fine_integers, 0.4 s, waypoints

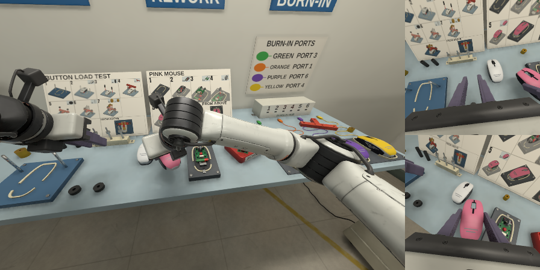R 488 118 87, 54 33 -78, 52 -85 0, 64. L 475 325 139, 64 9 -76, 15 -99 0, 30. Base. Head 0 36. Camera 157 0 398, 81 0 -59, 0 -100 0
48830,11827,8707,-26923,-7593,-9557,6385,47524,32498,13922,-28959,-2131,-10675,2994,0,0,0,3,6282

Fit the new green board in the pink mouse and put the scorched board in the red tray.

52575,2104,9503,-28799,-3013,-10331,5657,47528,32476,13921,-28958,-2129,-10669,2994,-9,-1,-1,2,6263
